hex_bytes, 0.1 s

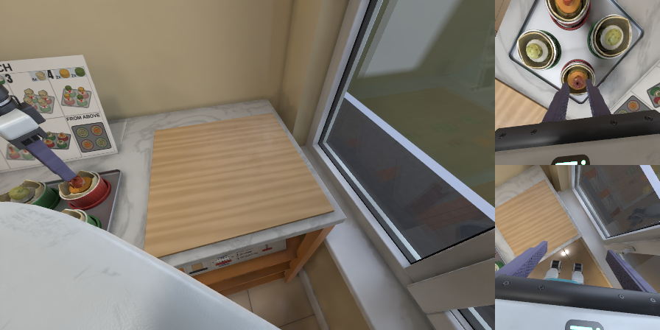R 164 -72 151, 14 94 31, 91 0 -42, 128. L -447 352 296, 0 100 -1, -87 0 49, 36. Head 25 48. Camera 463, 0 74 67, 100 0 0

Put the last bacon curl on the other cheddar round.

80080080080080080000090480576280B86E7FF680800800
